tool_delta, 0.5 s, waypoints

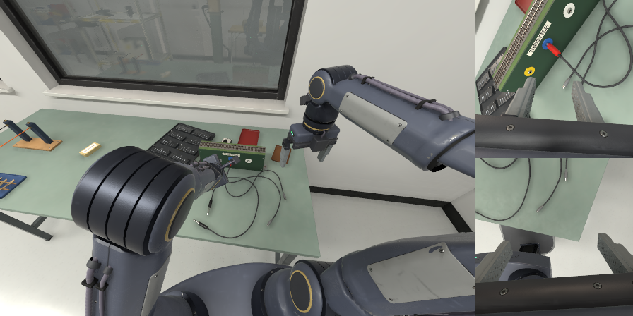R 191 384 348, 0 100 0, 98 0 18, 110. L -66 560 463, 11 69 71, 40 63 -67, 46. Camera 1550, 0 73 68, 100 0 0

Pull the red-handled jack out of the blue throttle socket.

R500499500 L506500576525526427500
